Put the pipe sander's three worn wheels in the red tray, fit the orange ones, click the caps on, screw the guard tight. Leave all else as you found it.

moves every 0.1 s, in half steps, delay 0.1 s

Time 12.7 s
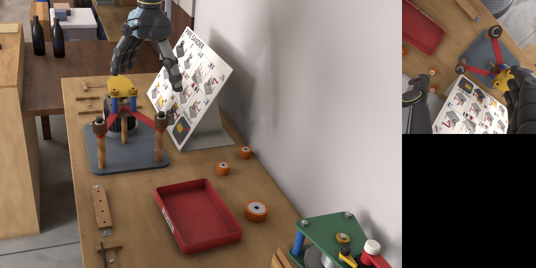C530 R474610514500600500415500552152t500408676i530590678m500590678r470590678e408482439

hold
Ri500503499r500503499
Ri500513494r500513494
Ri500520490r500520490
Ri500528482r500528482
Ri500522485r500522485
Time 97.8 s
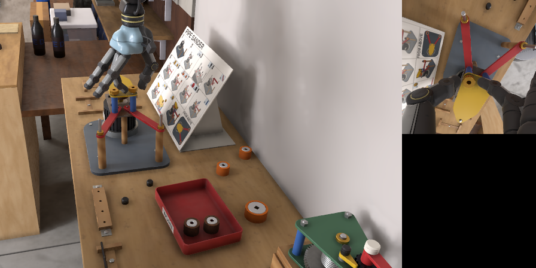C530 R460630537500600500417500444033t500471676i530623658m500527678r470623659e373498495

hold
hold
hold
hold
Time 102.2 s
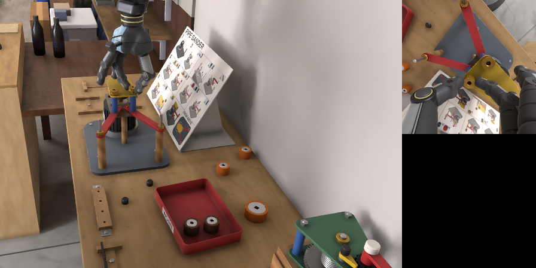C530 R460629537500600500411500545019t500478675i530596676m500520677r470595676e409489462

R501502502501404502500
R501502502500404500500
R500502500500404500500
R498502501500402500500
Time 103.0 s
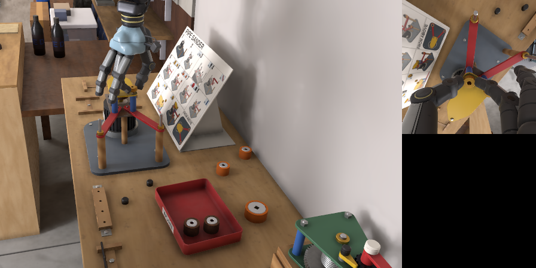C530 R461629537501600500438500422019t500478675i530596676m500520677r470595676e419491454

R499500498501478502500
hold
hold
hold
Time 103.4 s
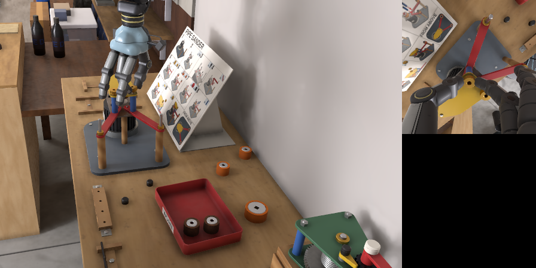C530 R461629537500600501451501413019t500478675i530596676m500520677r470595676e423492451

R498484501t500520492m500471487e509502484
R499468498500504500500e512500471
R510460486500528500500t500518493m500473488e509496463
R522464471500556500500e494488470
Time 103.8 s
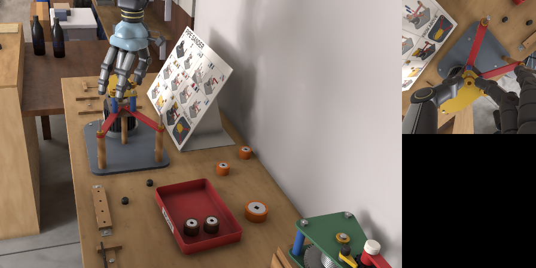C530 R460625537500600501449501414019t500478675i530596676m500521678r470595676e424492448

R533480459500584500500m500474489
R538496448498604501500
R540508445498612501500
R543512445500612500500
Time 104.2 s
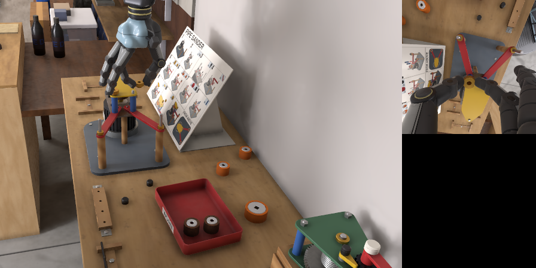C530 R467622528500600500408500462019t500478675i530596676m500521678r470595676e421489444

R541514446500610500500
R538514446500608500500
R538520446499606498500
R538522446499606498500
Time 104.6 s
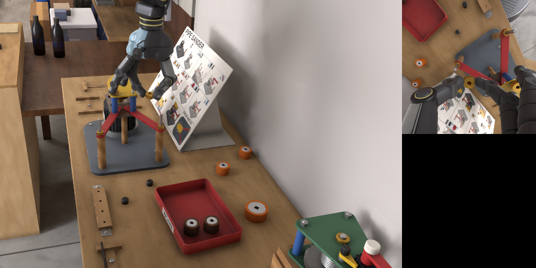C530 R476625517500600501408499539019t500478675i530596676m500521678r470595676e418487444

R539524447499608498500
R539526447500608500500
R539534447500606500500
R538542448499606498500
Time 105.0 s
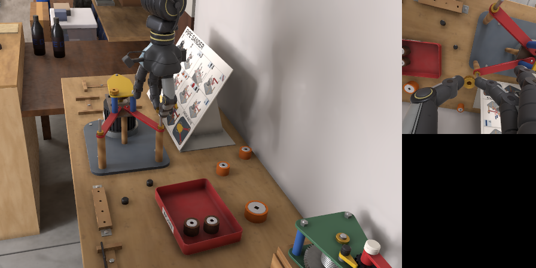C530 R484631506500600501462499592019t500478675i530596676m500521678r470595676e417488446

R538562448497606499500
R536582450500602500500
R530606458500582500500
R520620472499554498500
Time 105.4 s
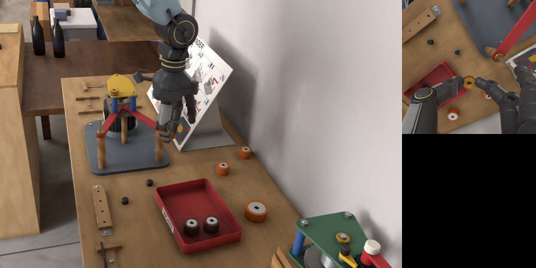C530 R492645495499600500534500594019t500478675i530596676m500521678r470595676e422492452

R509622489499526498500
R502610496501510497500
R499584498
R498556501
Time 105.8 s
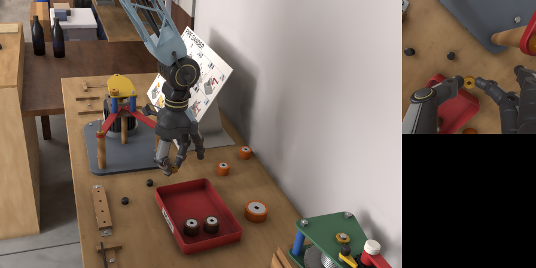C530 R494669493500600500552500585019t500478675i530596676m500521678r470595676e435504460

R498534501
R498524501
R500514500
hold
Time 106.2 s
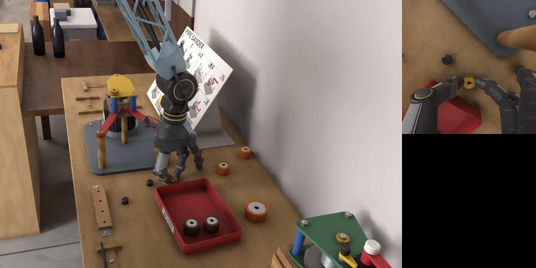C530 R494676493500600500551500586019t500478675i530596676m500521678r470595676e440509463

hold
Rt500516494m500475490
Rt500508498m500488496
R498500501t500499500m500499500
Rm500501500
hold
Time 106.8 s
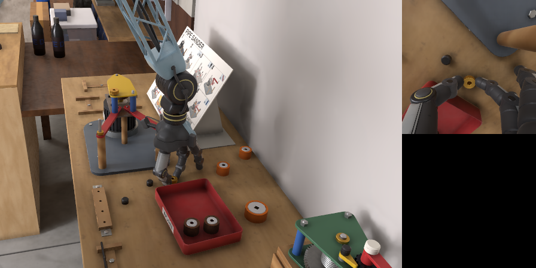C530 R494676493500600500551500586022t500477676i530596676m500522678r470595676e440509463

Rt500499500
R500498500m500501500
R500480500500502500500t500494500i500504498m500505500r500504498
R498458501500510500500t500489500i500516491m500510500r500515492
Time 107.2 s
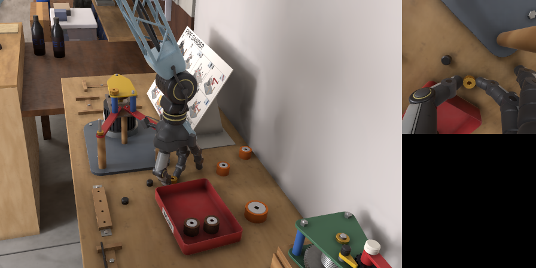C530 R494675493500600500551500586025t500476676i530596676m500524678r470595676e440509463

R486436512500538500500t500489500i500517490m500510500r500520488
R474426522500568500500t500493500i500516490m500506500r500519488
R466428532500586500500i500513491r500516489
R463436534500590500500i500511491
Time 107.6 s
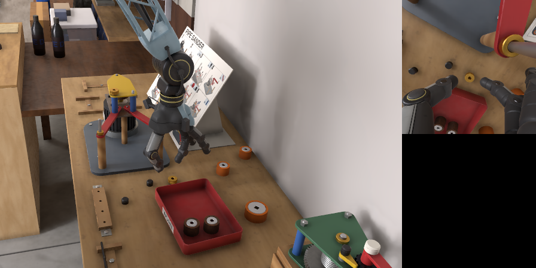C530 R490662496501600501577499564044t500466676i530615665m500533678r470615664e431502464

R464446533500590500500r500506495
R463452532498588501500r500502498
R465456530498588501500i500505496
R467458529500588500500r500504496
